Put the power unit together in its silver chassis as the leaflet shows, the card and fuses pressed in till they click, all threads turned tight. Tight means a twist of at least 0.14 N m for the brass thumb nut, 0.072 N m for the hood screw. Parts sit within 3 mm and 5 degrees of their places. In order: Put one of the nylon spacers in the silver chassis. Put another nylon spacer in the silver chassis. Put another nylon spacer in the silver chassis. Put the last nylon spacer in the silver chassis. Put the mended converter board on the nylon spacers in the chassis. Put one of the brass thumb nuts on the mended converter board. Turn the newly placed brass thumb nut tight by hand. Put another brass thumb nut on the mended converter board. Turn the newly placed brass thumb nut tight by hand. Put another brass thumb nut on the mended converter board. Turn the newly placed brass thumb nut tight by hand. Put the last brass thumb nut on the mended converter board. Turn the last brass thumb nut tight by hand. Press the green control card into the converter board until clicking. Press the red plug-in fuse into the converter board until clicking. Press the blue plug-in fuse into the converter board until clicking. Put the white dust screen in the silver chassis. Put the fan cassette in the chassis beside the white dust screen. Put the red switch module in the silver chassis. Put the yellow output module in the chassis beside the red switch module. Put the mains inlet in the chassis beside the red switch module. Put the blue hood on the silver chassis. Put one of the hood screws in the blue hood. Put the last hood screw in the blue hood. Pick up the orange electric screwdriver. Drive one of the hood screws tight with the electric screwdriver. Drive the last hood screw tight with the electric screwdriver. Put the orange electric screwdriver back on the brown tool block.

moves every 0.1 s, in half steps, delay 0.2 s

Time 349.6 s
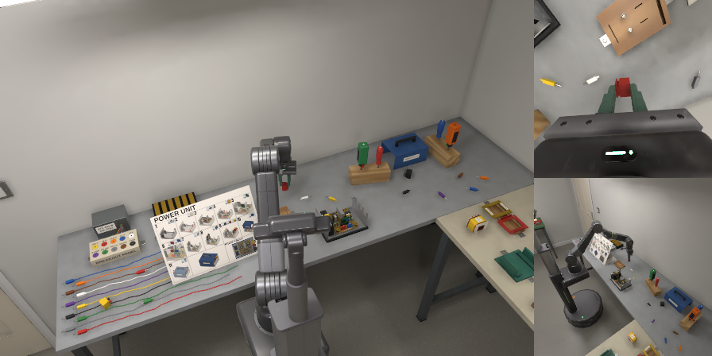C541 R492834615499600500400499509026e478729536

R619470443500482500500
R619470443500482498500
R617474441500482498500
R617478441498482500500
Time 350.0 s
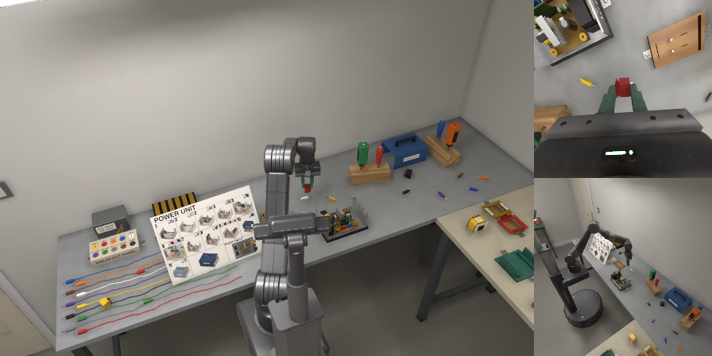C541 R521827602499600501400499494026e490722528

R619484441498482500500
R619488443500482498500
R611490445500482498500
R600492450500482498500
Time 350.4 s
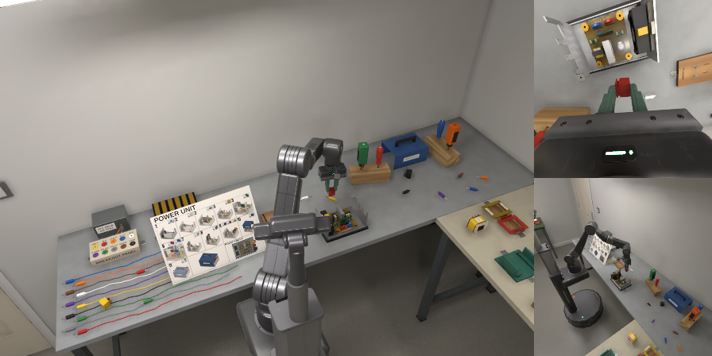C541 R547823590499600500402499480026e502720522

R586496457500486500500
R571500464500490500500
R550514474500492498500
R529528484500494498500
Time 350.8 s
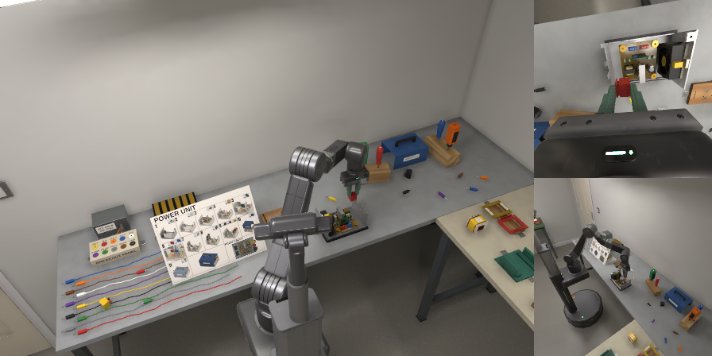C541 R567822581499600500405499469026e512721518

R511528493
R502518496
R498508498
hold
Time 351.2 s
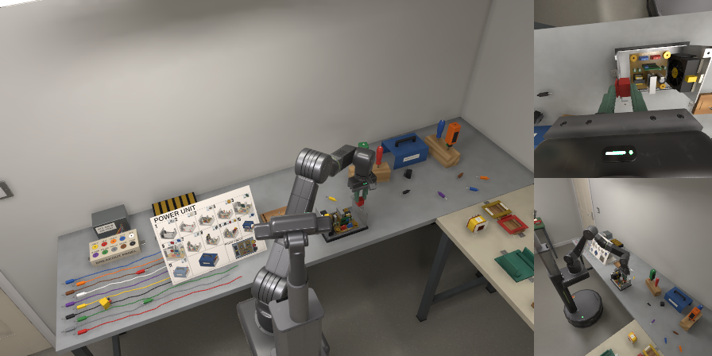C541 R573828578500600500406500466026e517723519

hold
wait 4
R500502498
R502504498500500502500
R502504498
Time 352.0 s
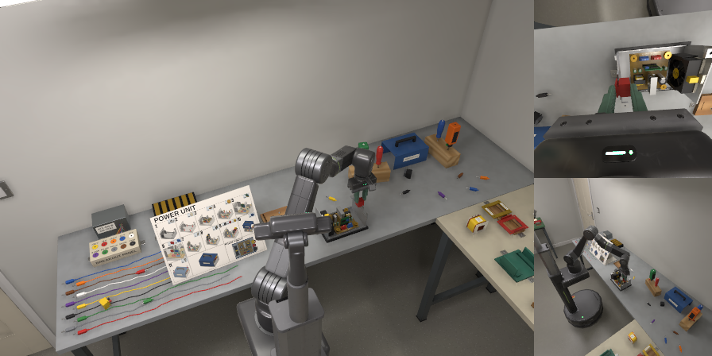C541 R573828578500600500406500466026e517724519

R500502498
R498502498
R498502498
R498504498
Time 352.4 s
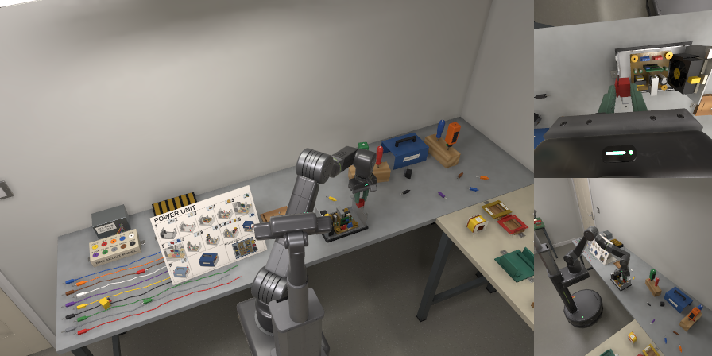C541 R573830578499600500406499466026e518724520

R498506498
R498504498
hold
hold
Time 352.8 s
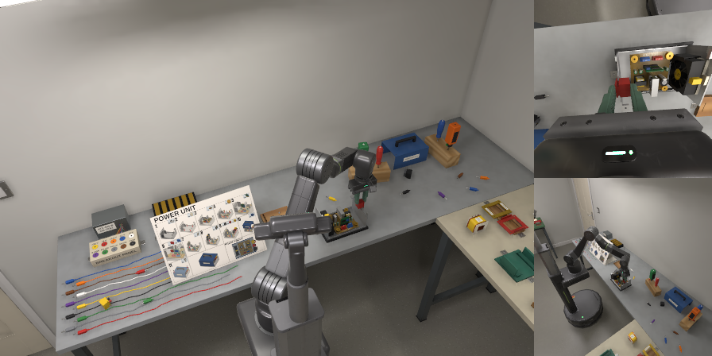C541 R573831578499600500406499466026e519725520

R498508498
R498516498
R498524498
R498524498
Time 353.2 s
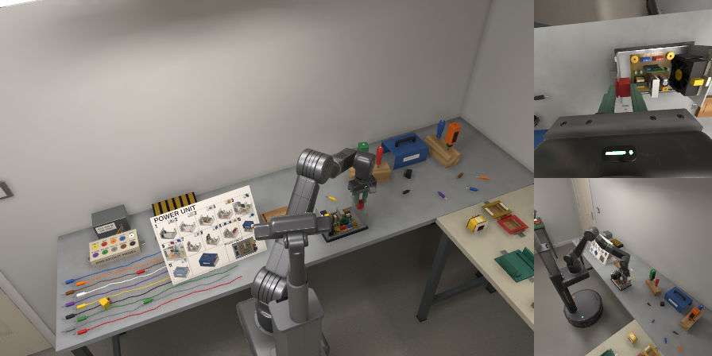C541 R573833578499600500406499466026e519725521

R500522498
R500514498
hold
R498500498
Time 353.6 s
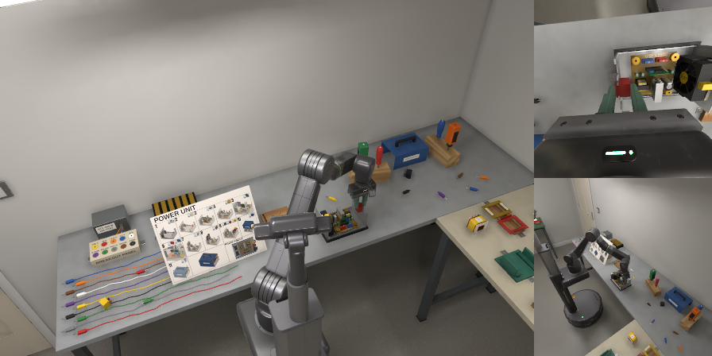C541 R573838578499600500406499466026e520727522

hold
hold
R498500498500500500510
hold
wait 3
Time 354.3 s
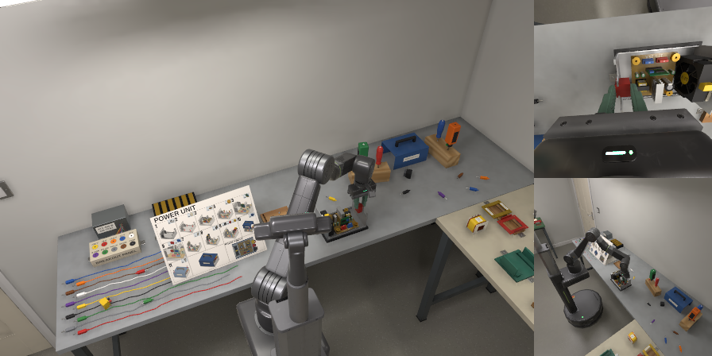C541 R573838578499600500406499466026e520728523

hold
R498494498
R498488498
R500482498
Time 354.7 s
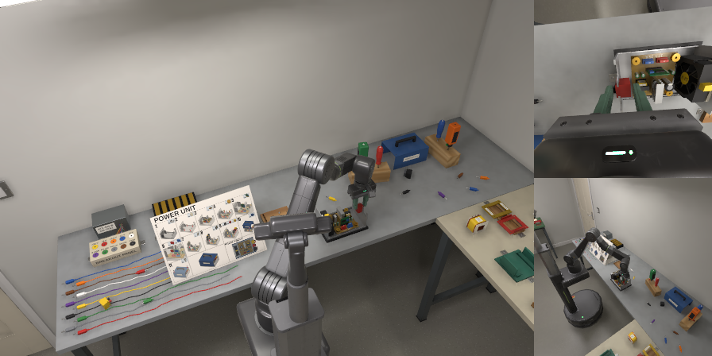C541 R573838578499600500406499466036e520728523

R500482498
R498486498
hold
hold
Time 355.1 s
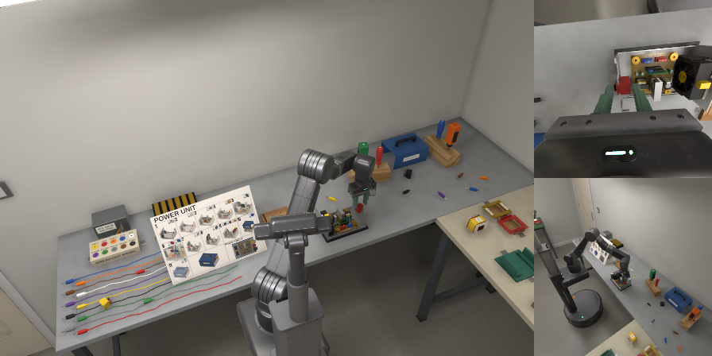C541 R573836578499600500406499466036e519727522

hold
R498488496500500500516
R496478496
R483468493
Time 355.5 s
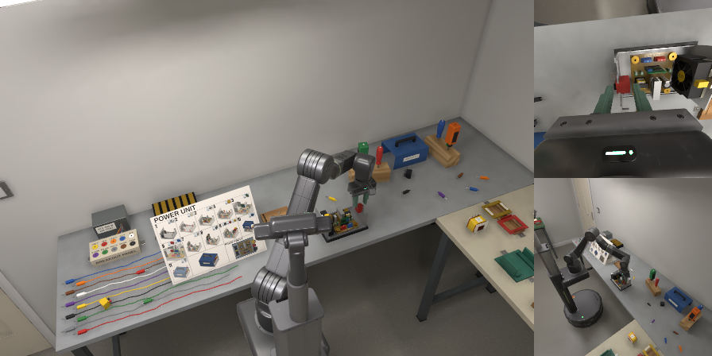C541 R573835578499600500406499466036e519726522

R465468485500498500500
R440478477500496500500
R418494469500496500500
R397500462500496500500
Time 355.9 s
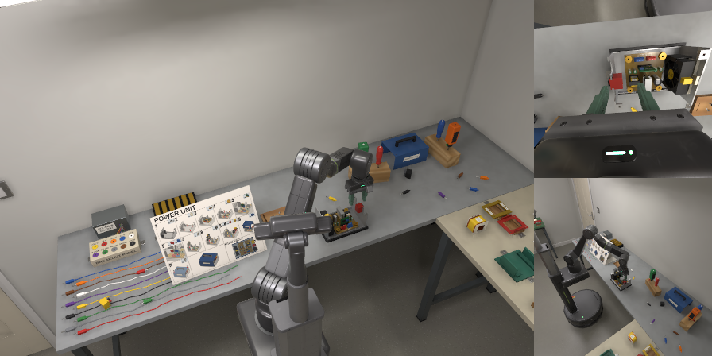C541 R570829577499600500406499465052e516722519

R383502456500494500500
R377502454500492500500
R375504454500492500500
R375502454500494500500
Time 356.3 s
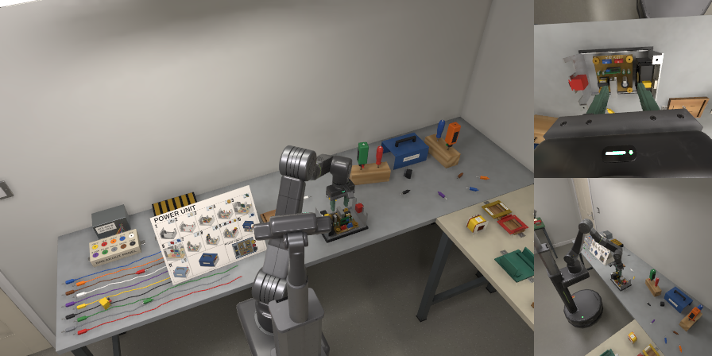C541 R546829568500600500408500461052e504713512

R375502454500494500500
R375502454500494500500
R375504454500494500500
R375504454500494502500
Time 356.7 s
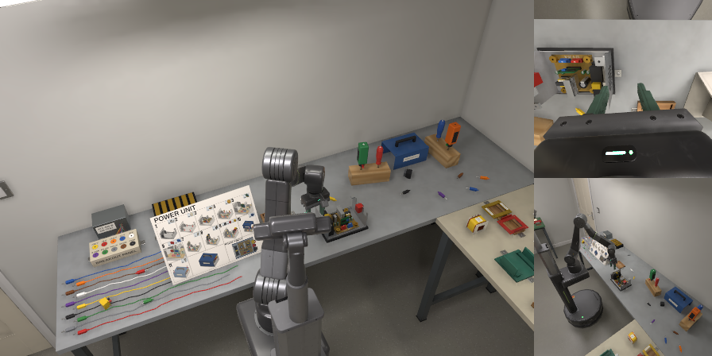C541 R520830559500600500410500457052e491706502

R375504454500492502500
R377504454500492502500
R375504454500494502500
R375504456500494502500
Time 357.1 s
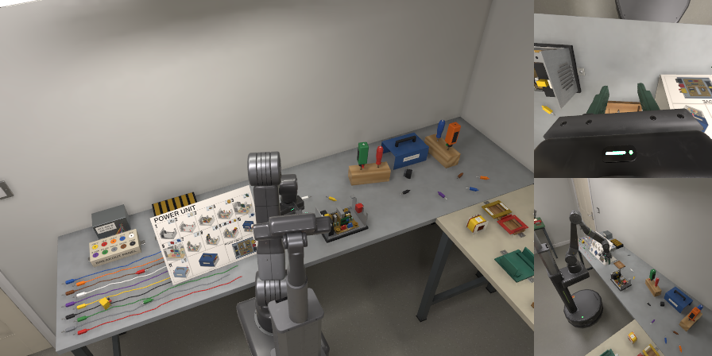C541 R493831549501600500412501452052e479701493

R375504456500494502500
R375504456500494502500
R375504454500492502500
R375504456500492502500
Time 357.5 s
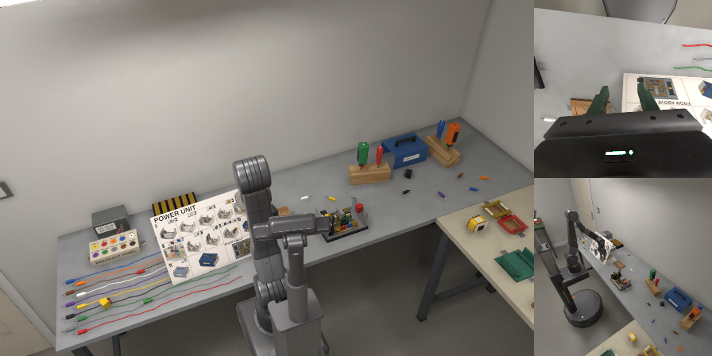C541 R467832539500600500414501448052e470699485

R375504456500494502500
R373504458498494502500
R373504458498494502500
R373504456500494502500
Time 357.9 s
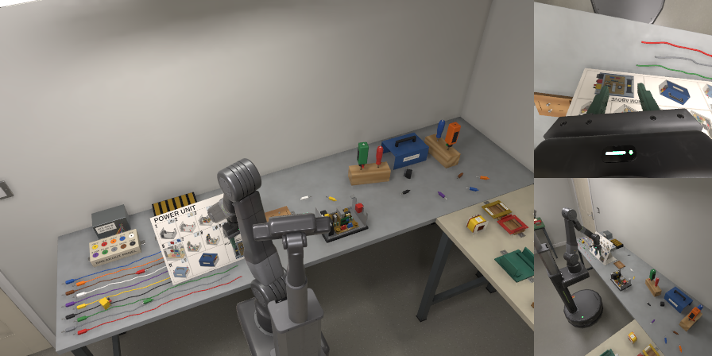C541 R444833531501600501417501445052e461699480

R373504456500492502500
R375504456500492502500
R373504458498494502500
R373504458498494502500
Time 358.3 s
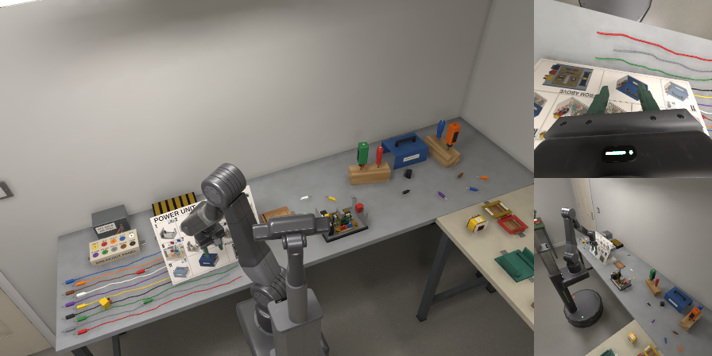C541 R414834520501600501420501440052e450701477

R373504458500494502500
R375504456500492502500
R373504456500492502500
R373504458500494502500
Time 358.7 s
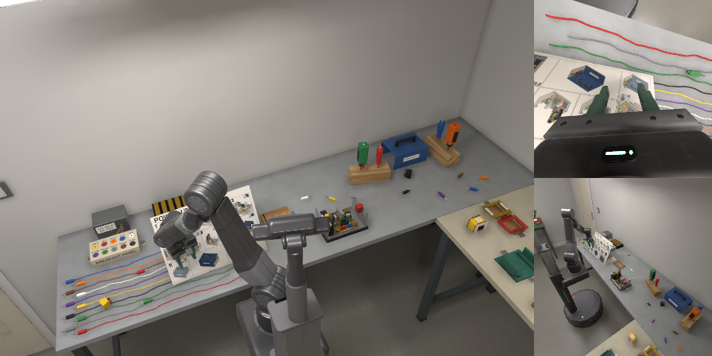C541 R388835510500600501423501436052e437705474

R375506458498494502500
R377508456498494500500
R377510456500494500500
R377512456500492502500
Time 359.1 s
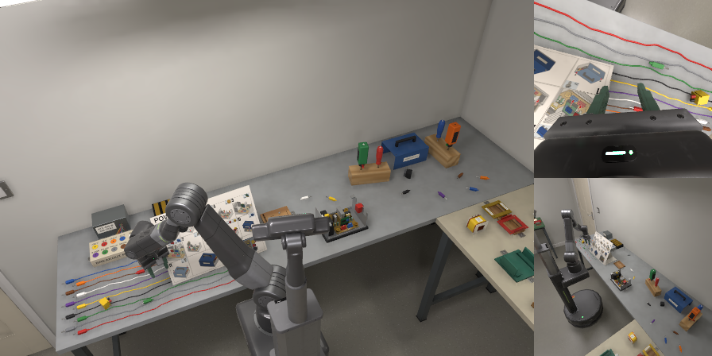C541 R361837501500600500426500433052e422712471

R379512456500492502500
R383512458500494502500
R389512459500494502500
R401510464500494502500
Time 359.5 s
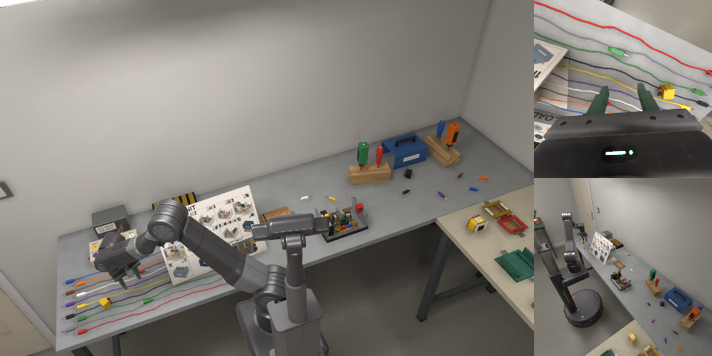C541 R335839491501600500430501429052e406723467

R414508469500496502500
R434506477500496502500
R449504482
R467502487
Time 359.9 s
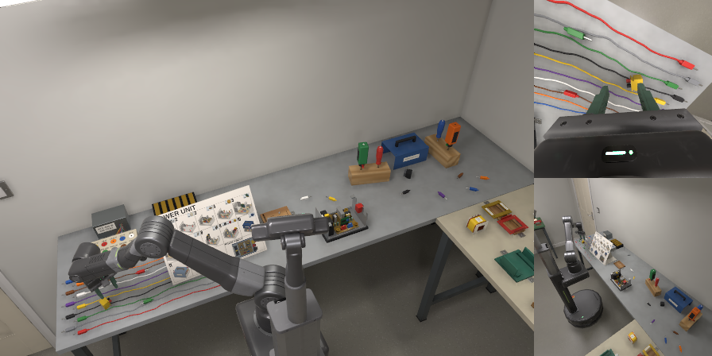C541 R314842484500600500432501426052e393737463

R481502492
R492500495
hold
hold
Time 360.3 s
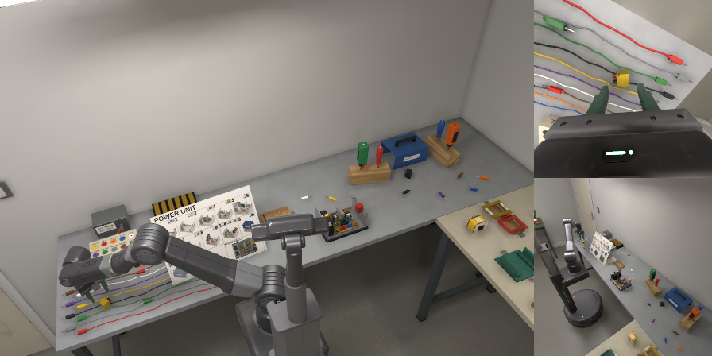C541 R307843482500600500433500426052e389743461

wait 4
R504498502
hold
R504498502
hold
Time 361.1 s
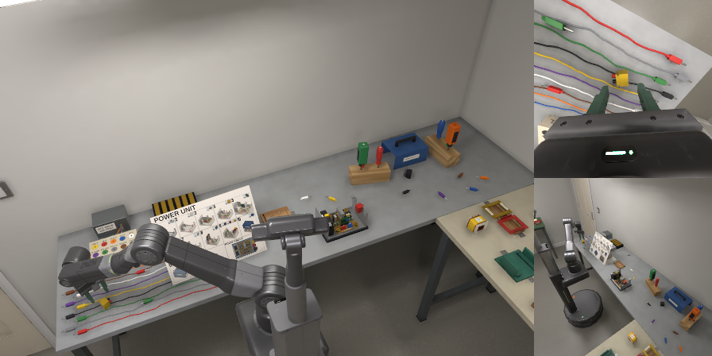C541 R307842482500600500433500426052e389743461

hold
R502506500500498500490
R504518500
R504532500
R504540500
